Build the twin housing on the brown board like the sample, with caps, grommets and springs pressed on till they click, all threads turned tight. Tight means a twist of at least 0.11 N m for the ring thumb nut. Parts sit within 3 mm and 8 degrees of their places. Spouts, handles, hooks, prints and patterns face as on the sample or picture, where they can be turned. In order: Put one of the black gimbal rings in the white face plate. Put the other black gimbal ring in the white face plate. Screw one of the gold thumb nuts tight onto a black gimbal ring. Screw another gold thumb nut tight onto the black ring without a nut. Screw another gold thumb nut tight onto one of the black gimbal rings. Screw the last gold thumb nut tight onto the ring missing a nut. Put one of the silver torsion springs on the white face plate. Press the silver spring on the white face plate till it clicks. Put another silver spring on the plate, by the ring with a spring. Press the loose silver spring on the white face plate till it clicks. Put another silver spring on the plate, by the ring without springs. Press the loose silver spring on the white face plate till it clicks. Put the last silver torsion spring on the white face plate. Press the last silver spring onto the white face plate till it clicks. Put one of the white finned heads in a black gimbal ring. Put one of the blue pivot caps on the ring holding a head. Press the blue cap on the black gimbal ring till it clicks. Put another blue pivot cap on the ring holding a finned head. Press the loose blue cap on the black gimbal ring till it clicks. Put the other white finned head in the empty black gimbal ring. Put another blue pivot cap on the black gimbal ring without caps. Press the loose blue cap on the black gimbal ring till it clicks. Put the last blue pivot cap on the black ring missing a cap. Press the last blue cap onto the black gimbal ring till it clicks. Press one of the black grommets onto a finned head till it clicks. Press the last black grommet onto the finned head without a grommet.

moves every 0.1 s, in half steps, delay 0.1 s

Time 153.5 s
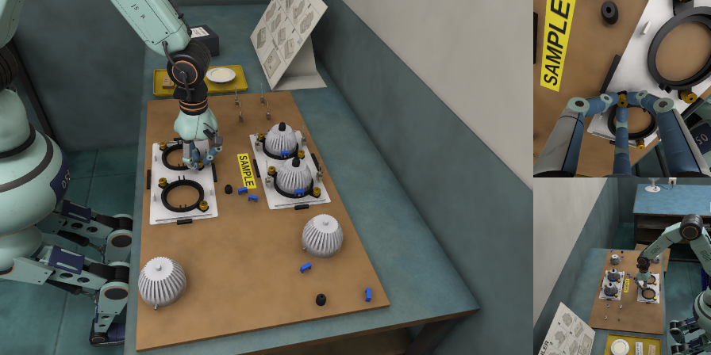C544 R464652422500600500401500485015t500485646i514508646m487507647e408524426

Rt500499500i501501500m499500500
Rt500497500i503502500m497501500
Rt500497500m497501500
hold
Rm498502500
hold
R500498500
R500486500
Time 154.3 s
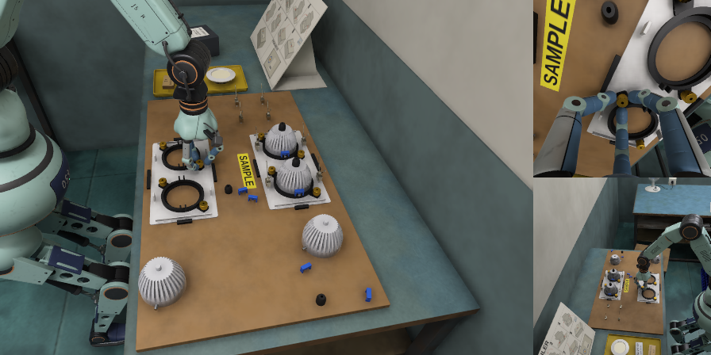C544 R464652422500600500401500485021t500482646i516509646m484509647e408524426

R500476500
R501482498t500499500
Ri501500500
hold
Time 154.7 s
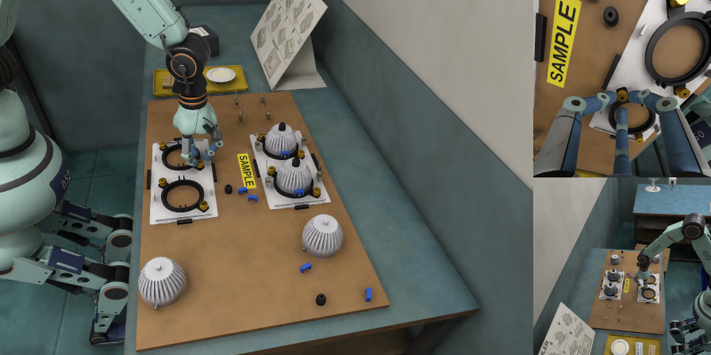C544 R464649422500600500401500485022t500481646i516509646m483509647e405522426

hold
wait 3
R499500502500450500500t500504500i496498500m505497500
R499502502500402500500
R500502500500384500500t500504500i496498500
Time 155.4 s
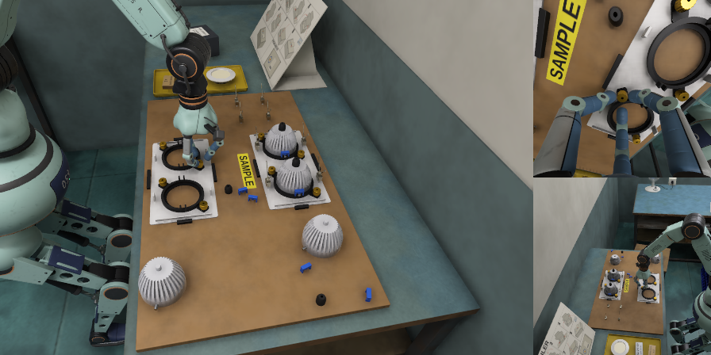C544 R464649422500600500404500470021t500481646i517509647m484509647e405522426

R500502500500382500500t500504500i496498500m505497499
R500500500500382500500t500504500i496498500m505497500
R500500500502382501500t500504500i496498500
R500500500502382501500t500504500i495498500m504498500
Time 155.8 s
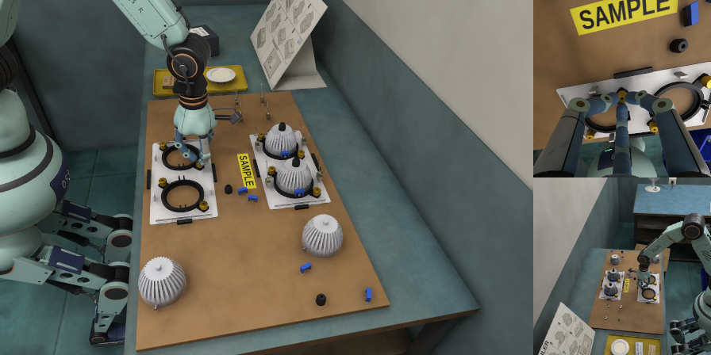C544 R464649422500600500462500408009t500487646i512507647m490506647e406522426

R500500500502382501500t500504501i495497500m505497500
R500500500500382500500t500504501i495497500
R500500500501382498500t500505500i495497500
R500500500502384501500t500504498i495498497m505497497
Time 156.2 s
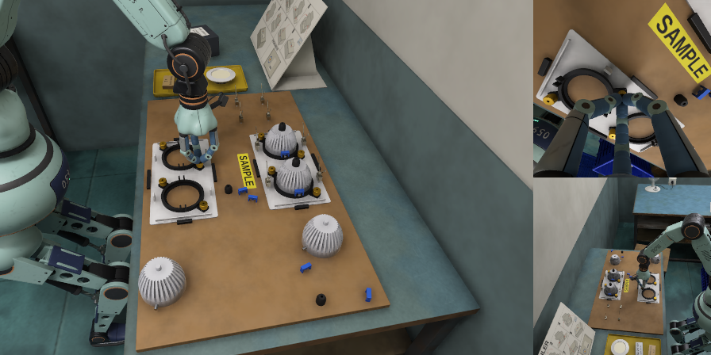C544 R464649422500600500559500419000t500491648i507504648m493504648e405522426

R500500500502384501500t500506497i493496496m508496496
R500500500502382501500i493496496
R500500500500380500500m507496496
R500500500500382500500
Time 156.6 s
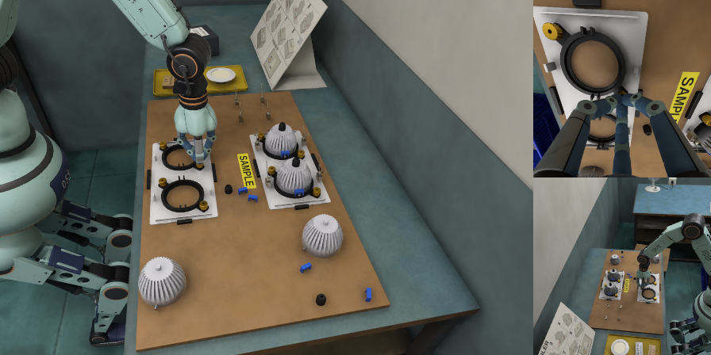C544 R464649422500600500600500495000t500492647i507504647m494503648e406522426

R500500500500382500500
R500500500502382501500
R500500500502382501500
R500500500500382500500i494496496m507497496
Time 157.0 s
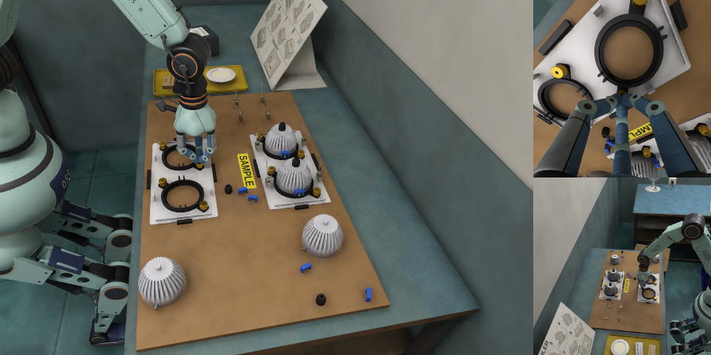C544 R464649422500600500574500567000t500492647i506504648m494503648e406522426

R500500500500382500500
R500500500502382501500
R500500500502382501500t500504498
R500500500500382500500
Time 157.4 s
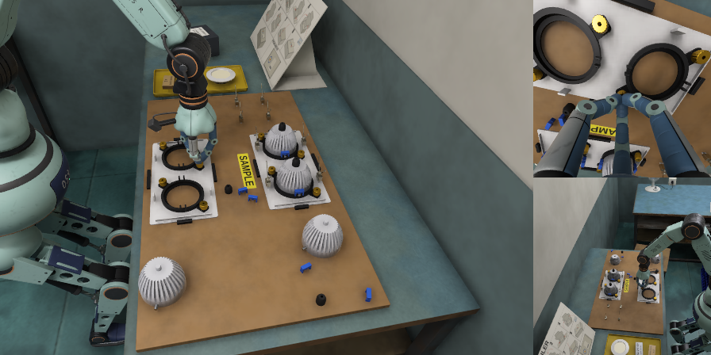C544 R464649422500600500494500600000t500492647i507504647m494503648e406522426

R500500500501382498500m506497497
R500500500503380499500
R500502500500390500500i495496497
R500510500500432500500
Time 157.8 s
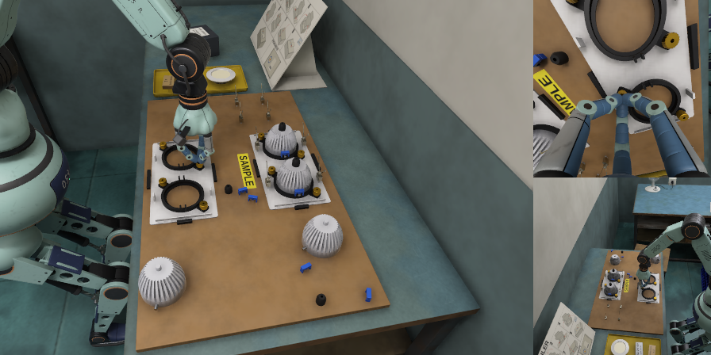C544 R464649422500600500418500558000t500492647i507504647m494503648e406522426

R500518500500484500500
R498516499500546500500
R500516500499594502500
R501516498499616502500m505498497
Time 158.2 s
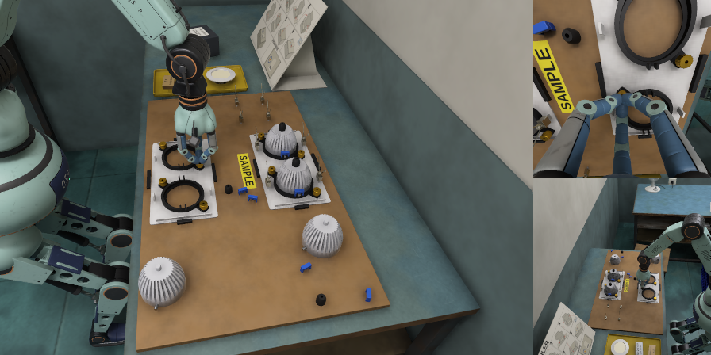C544 R464650422500600500415500553000t500492647i507503647m494503647e406523426

R500516500499622502500i495497497
R498516499500620500500t500504497
R500516500498622499500
R500514500499622502500t500507496i491496496m509496496
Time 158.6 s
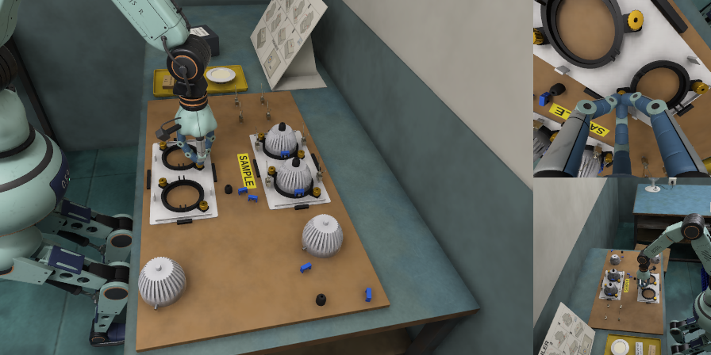C544 R464650422501600500487500599000t500492647i507503646m494503646e406523426

R500514500499622502500t500513493i484492490m517492490
R498514499499620502500t500518490i478489485m522489485
R498514499499620502500
R497514501499620502500t500518490i479489486
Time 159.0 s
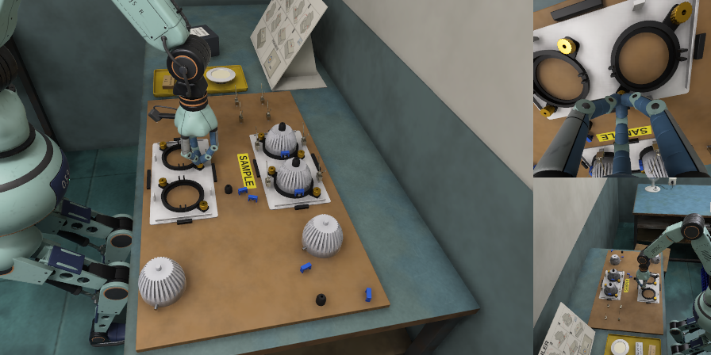C544 R464650422500600500562500579000t500492647i506502646m495502646e406523426

R499514502500622500500
R499514502500622500500t500519490i478489486m522488485
R499514502499620502500
R499514502499620502500
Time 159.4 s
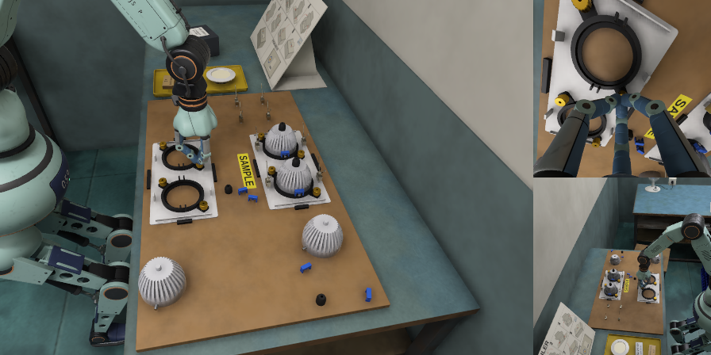C544 R464650422501600500600499501000t500492647i506502646m495502646e406523426

R501514503500622500500
R501516503500622500500
R502516501500622500500
R502516501500620500500
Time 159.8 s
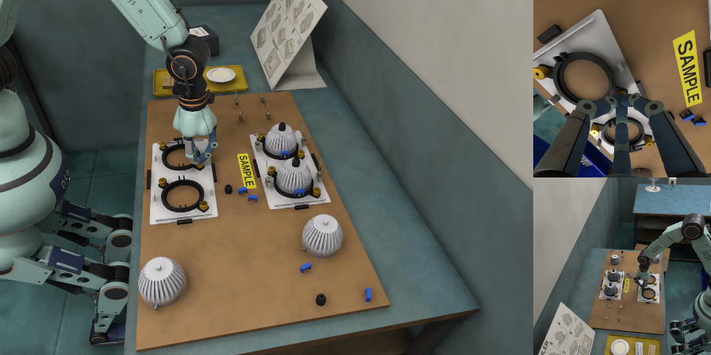C544 R464650422500600500563500422000t500492647i505502646m495502646e406523426

R502516501500620500500
R502516501500620500500
R502516501500622500500
R502516501500620500500
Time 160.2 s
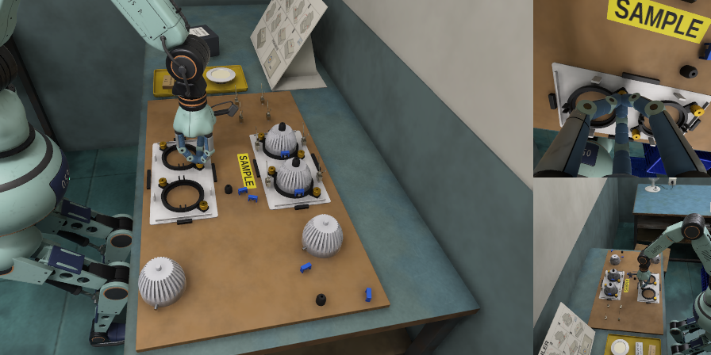C544 R464650422500600500479500402000t500492647i505502646m495502646e406523426

R503516499500622500500
R503516499499622502500
R503516499499614502500
R501516498500572500500
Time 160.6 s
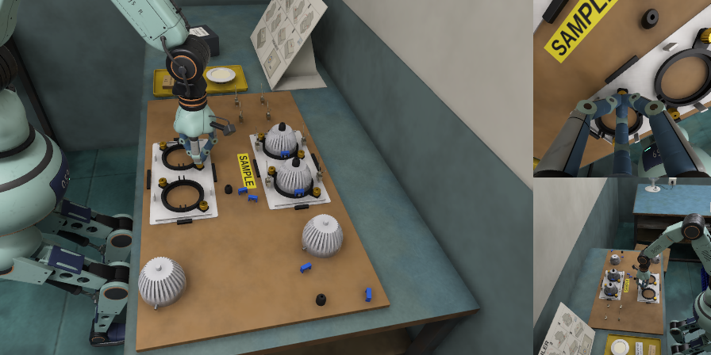C544 R464650422500600500407500464000t500492647i505502646m495502646e406523426

R501516498500528500500
hold
hold
R501504498
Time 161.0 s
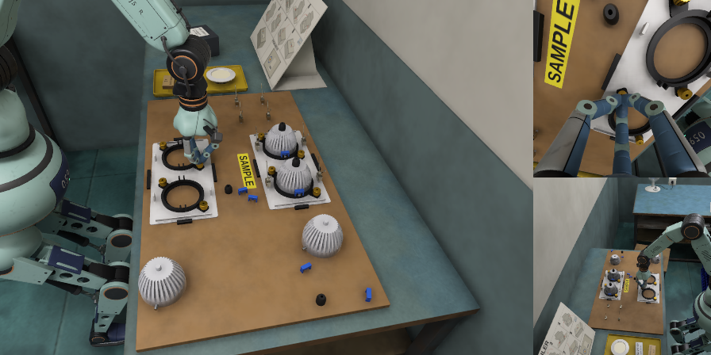C544 R464650422500600500401500485000t500493647i505502646m495503646e406523426

R501496498500494500500
R500496500500452500500
R500496500500406500500
R500498500500386500500i478488484
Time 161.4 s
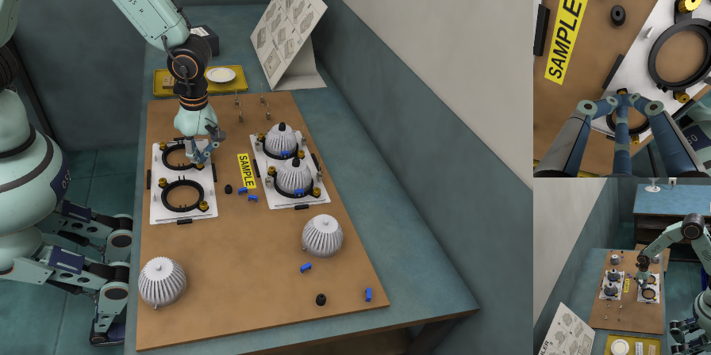C544 R464649422500600500408500460000t500493647i506502647m495503647e406522426

R500500500500384500500
R500500500501382498500
R500500500503382499500
R500500500502380501500
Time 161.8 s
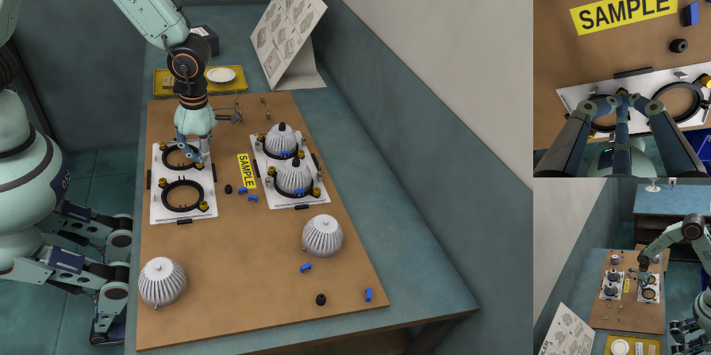C544 R464649422500600500462500408000t500493647i506502647m495503647e406522426

R500500500500382500500t500512494i485492491m515492491
R500500500500382500500t500504498i494497497m506496497
R500500500502380501500i496498497m505497497
R500500500502382501500
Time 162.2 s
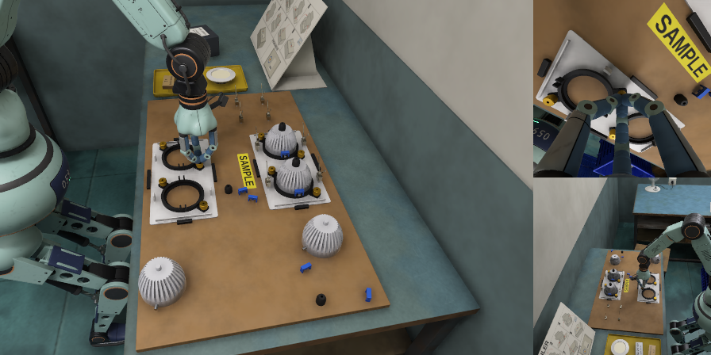C544 R464649422500600500549500413000t500492647i506503647m495503647e406522426

R500500500500382500500t500504497m505497496
R500500500500382500500i495497497
R500500500502382501500
R500502500502382501500
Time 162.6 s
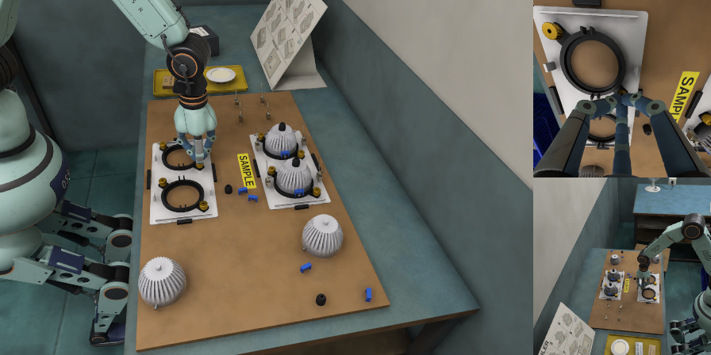C544 R464649422500600500600500494000t500492647i507503647m494503647e406522426

R500502500500380500500
R500500500500382500500
R500500500502382501500
R500500500502382501500
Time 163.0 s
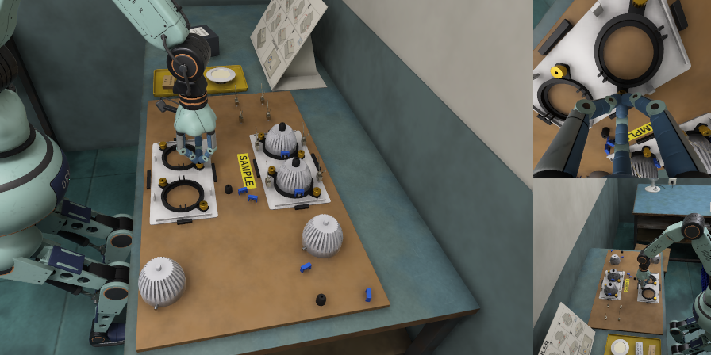C544 R464649422500600500574500567000t500492647i507503647m494503647e406522426

R500500500500382500500
R500500500500382500500
R500500500500382500500
R500500500502382501500m505497497
